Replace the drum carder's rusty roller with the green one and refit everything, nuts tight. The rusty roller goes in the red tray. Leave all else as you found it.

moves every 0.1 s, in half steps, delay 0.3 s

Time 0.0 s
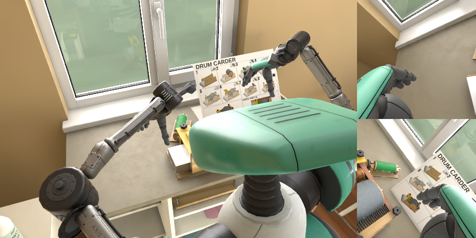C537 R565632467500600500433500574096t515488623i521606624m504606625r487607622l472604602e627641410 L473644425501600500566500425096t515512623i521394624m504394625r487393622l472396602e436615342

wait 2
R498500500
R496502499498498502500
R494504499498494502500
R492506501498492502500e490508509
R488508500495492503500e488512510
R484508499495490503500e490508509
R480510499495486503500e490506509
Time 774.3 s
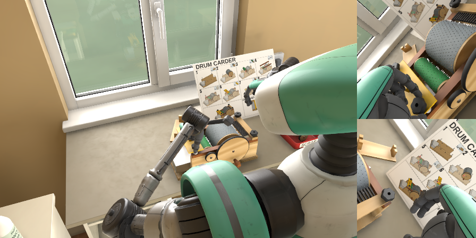C537 R567661485500600499429501571035t515522625i524572625m506573625r490540566l479539560e647618411 L507667434498600500504500400017t511476625i520431625m506456570r490458562l479460556e458651349

Lt505500500
Lt503496500i498503500
Lt501491499i500509499
Lt501487498i502513498
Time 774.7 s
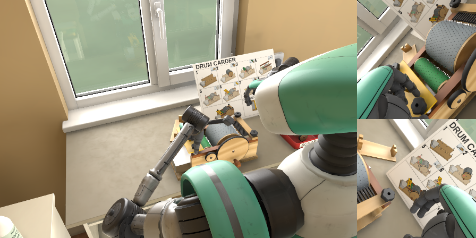C537 R567661485500600499429501571035t515522625i524572625m506573625r490540566l479539560e647618411 L507667434498600500504500400019t516477625i515430625m506456569r490458562l479460556e458651349

Lt498488498i502512498
hold
hold
hold
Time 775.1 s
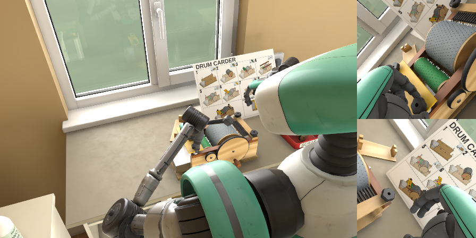C537 R567661485500600499429501571035t515522625i524572625m506573625r490540566l479539560e647618411 L507667434498600500504500400012t517472625i516435625m506456569r490458562l479460556e458651349

Li501510497
Lt498489497
hold
Li502510497
hold
Lt501489498i501509498
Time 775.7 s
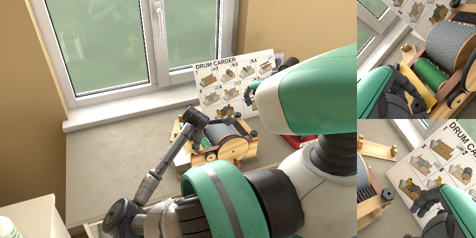C537 R567661485500600499429501571035t515522625i524572625m506573625r490540566l479539560e647618411 L507667434498600500504500400012t515473625i515435625m506456569r490458562l479460556e458651349

Lt501494499i501504499
Lt500501500i500498500
Lt500504500i500495500
hold
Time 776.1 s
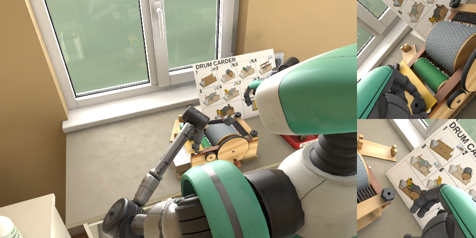C537 R567661485500600499429501571035t515522625i524572625m506573625r490540566l479539560e647618411 L507667434498600500504500400012t515473625i516435626m506456570r490458562l479460556e458651349

hold
Li499499500
hold
Li501500500
Li499500500m500501503r500501502l500500501
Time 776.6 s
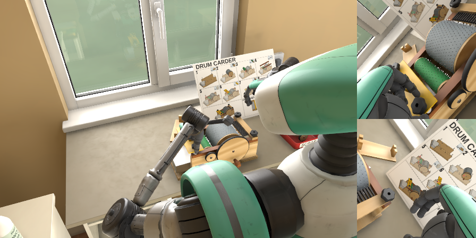C537 R567661485500600499429501571035t515522625i524572625m506573625r490540566l479539560e647618411 L507667434498600500504500400018t515477625i516430626m506456570r490458562l479460556e458651349

Lt500500499i499500500m500501504r500502504l500502503
Lt500496499i499501500m500500504l500501504
Lt500493500i500506500
Lt500495500
Lt500501500i500506500
Lt500497499i500503499
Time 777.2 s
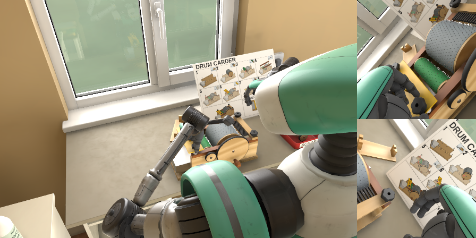C537 R567661485500600499429501571035t515522625i524572625m506573625r490540566l479539560e647618411 L507667434498600500504500400014t515474625i515433626m507456574r490460566l478461560e458651349

Lt500492498i501507498m500500498r500500499l501500498
Lt501488497i502509497m500500497r500500497
Li501508498m500500497l501500497
Lm500500497r500500497
Lt500491498m500500497r500500497l501500497
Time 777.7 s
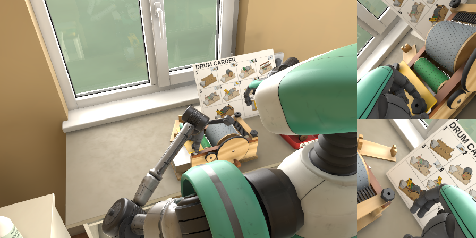C537 R567661485500600499429501571035t515522625i524572625m506573625r490540566l479539560e647618411 L507667434498600500504500400013t515473624i515435625m507456573r490460565l479461559e458651349

Lm500500497r500500497
Lm500500497r500500497l500500498
Lt500490498m500500497r500500497l500500498
hold
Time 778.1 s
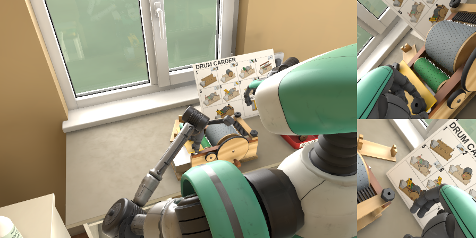C537 R567661485500600499429501571035t515522625i524572625m506573625r490540566l479539560e647618411 L507667434498600500504500400012t515473624i515435625m507456569r490460561l479461555e458651349

Lm500500497r499499498l500499498
hold
hold
Lt500491498m500499498r500499499l500499499
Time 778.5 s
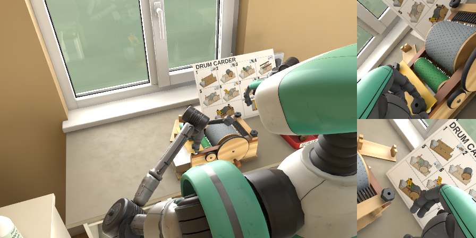C537 R567661485500600499429501571035t515522625i524572625m506573625r490540566l479539560e647618411 L507667434498600500504500400012t515473624i515435625m507456566r491460558l479461553e458651349

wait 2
Lt500493498i501507498m500500501r500500501l500500501
Lt500502500i500497500m500501503r500501502l500501502
Lt500505500i500495500r500501503
Lm500500503l501501502
Lm500500502r500500502l501500502
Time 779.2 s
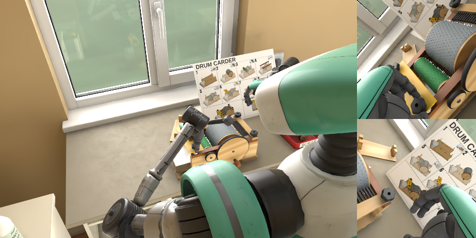C537 R567661485500600499429501571035t515522625i524572625m506573625r490540566l479539560e647618411 L507667434498600500504500400014t515474624i515434625m507455564r490459558l478459552e458651349

Lm500500502r500500502
Lm500500502
Lt500496500i500504500r500500501l500500501
Lt501491499i501509499r500500501
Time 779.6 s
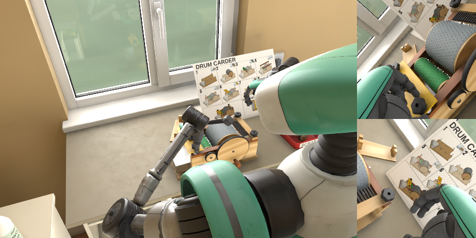C537 R567661485500600499429501571035t515522625i524572625m506573625r490540566l479539560e647618411 L507667434498600500504500400019t515477624i515430625m507456567r490460561l479460555e458651349

Lt501487498i501513498m500500501
Lt498488498i502512498r500500501l500500501
hold
Lt497489498i503510497m500500501
Lt496488498i504511497r500500501
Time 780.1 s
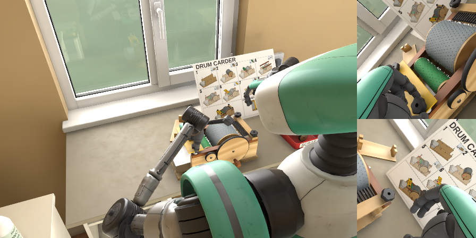C537 R567661485500600499429501571035t515522625i524572625m506573625r490540566l479539560e647618411 L507667434498600500504500400012t516473624i515435625m507456568r490460562l478460556e458651349

Lt496487498i505511497
Lt496486498i505512497
Lt496485498i503512497
Lt498485498i502512497
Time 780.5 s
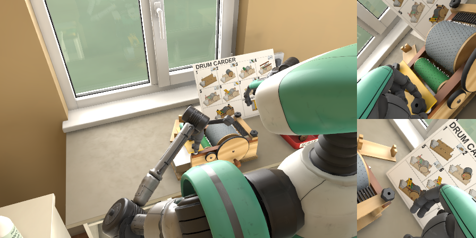C537 R567661485500600499429501571035t515522625i524572625m506573625r490540566l479539560e647618411 L507667434498600500504500400011t511472625i519436626m507456569r490460563l478460557e458651349

Li500512497
Lt496496499i503502500
Lt496499499i504498500
Lt495501500i504497500
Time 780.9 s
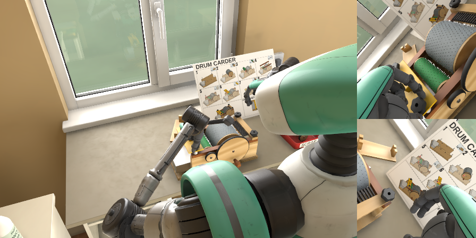C537 R567661485500600499429500571035t515522625i524572625m506573625r490540566l479539560e647618411 L507667434498600500504500400006t503469625i527440625m507456569r490460563l478460557e458651349

Lt499503500i501495500
Lt506506500i495493500
Lt513507500i488492500
Lt515507500i485494500
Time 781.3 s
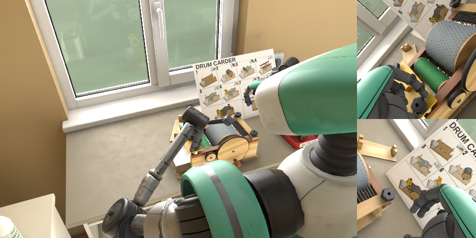C537 R567661485500600499429501571035t515522625i524572625m506573625r490540566l479539560e647618411 L507667434498600500504500400007t497469625i532439625m507456569r490460563l478460557e458651349

Lt511502499i490499499
Lt506495499i496506499
Lt502489498i499511498
Lt501488498i500512498
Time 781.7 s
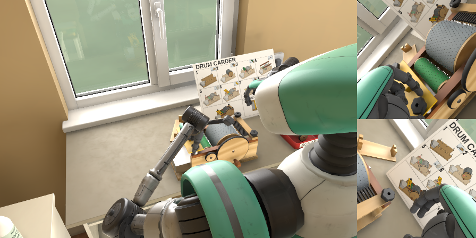C537 R567661485500600499429501571035t515522625i524572625m506573625r490540566l479539560e647618411 L507667434498600500504500400018t512476625i518430626m507456569r490460563l478460557e458651349

Lt498489498i501510498
Lt498489498i503510498
Lt497489498i504511498
Lt496488497i505511497
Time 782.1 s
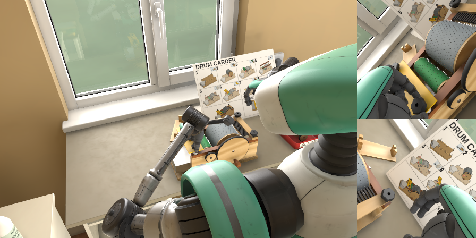C537 R567661485500600499429501571035t515522625i524572625m506573625r490540566l479539560e647618411 L507667434498600500504500400012t515473624i515435625m507456569r490460563l478460557e458651349

Lt496487498i505512497
Lt496486498i504512497
Lt498485498i503512497
Lt499485498i501512497
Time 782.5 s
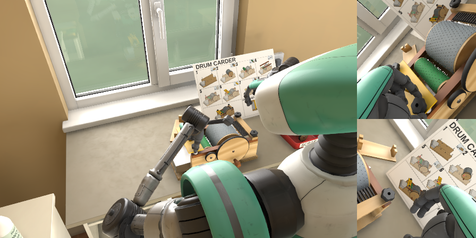C537 R567661485500600499429501571035t515522625i524572625m506573625r490540566l479539560e647618411 L507667434498600500504500400011t510472624i520436625m507456569r490460563l478460557e458651349

Lt501485498
Lt496498500i503499501
Lt495501500i505497501
Lt497502500i504496500
